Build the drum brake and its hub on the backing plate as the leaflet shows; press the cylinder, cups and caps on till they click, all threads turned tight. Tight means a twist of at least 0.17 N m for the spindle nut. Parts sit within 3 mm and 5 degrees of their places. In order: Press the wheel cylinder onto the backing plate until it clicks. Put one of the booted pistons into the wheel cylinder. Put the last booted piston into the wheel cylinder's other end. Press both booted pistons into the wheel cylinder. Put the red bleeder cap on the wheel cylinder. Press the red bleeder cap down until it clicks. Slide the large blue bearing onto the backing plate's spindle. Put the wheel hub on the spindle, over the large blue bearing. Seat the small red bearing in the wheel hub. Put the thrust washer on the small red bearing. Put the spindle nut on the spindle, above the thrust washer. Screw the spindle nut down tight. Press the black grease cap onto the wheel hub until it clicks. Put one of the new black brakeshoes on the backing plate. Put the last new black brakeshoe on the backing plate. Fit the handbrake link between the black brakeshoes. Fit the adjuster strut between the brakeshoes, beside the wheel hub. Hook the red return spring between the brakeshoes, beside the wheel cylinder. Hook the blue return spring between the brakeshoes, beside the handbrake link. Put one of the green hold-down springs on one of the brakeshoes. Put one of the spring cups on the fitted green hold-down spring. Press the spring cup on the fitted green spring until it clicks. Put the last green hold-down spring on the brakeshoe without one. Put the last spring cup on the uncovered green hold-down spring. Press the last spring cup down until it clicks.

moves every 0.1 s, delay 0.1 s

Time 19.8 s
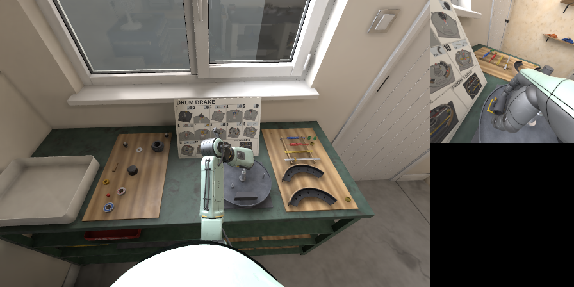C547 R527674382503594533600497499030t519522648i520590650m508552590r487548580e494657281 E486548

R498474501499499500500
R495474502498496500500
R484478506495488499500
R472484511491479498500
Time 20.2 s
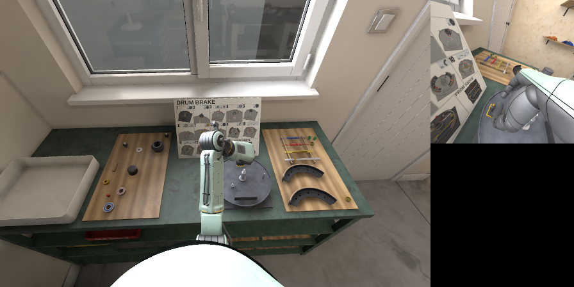C547 R526664383502595532600497502030t519522648i520590650m508552590r487548580e494655285 E486548

R464493514488473497500
R459501515488471496500
R457502515488470495500
R455499514489469493500
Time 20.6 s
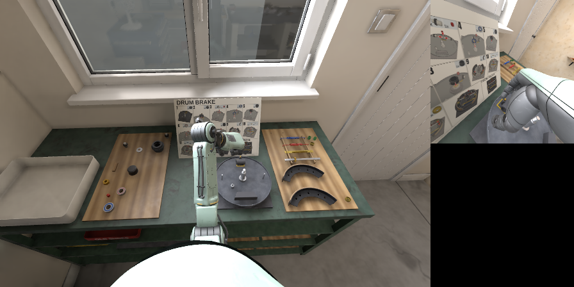C547 R511660387497599516592496539030t519522648i520590650m508552590r487548580e490653290 E486548

R452495513490469492500
R450492512491469491500
R447486511492469490500
R446481510493470489500
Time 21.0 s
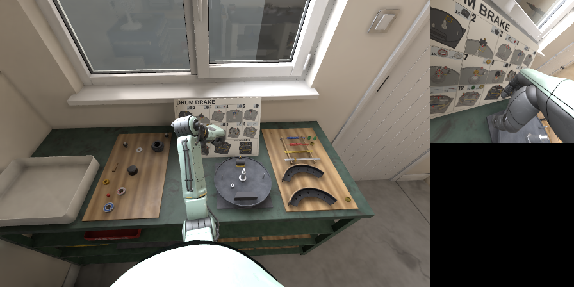C547 R490658393507600500563496577030t519522648i520590650m508552590r487548580e484649296 E486548

R444478509495470488500
R444479508497469488500
R446484510498469488500
R449490512499469488500
